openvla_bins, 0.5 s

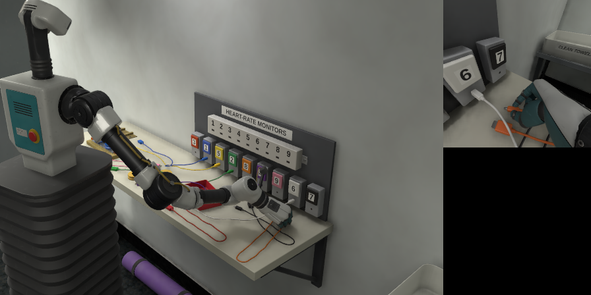R 231 267 1752, 27 59 76, 85 22 -48, 0, tips 13 37 124, 17 56 126, 6 44 68, -10 40 60, -21 40 54. Base. Camera 1829, 1 -91 -41

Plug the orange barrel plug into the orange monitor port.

126 121 120 109 128 121 0 129 128 129 128 128 128 128 128 125 128 129 127 127 128 126 128 128 128
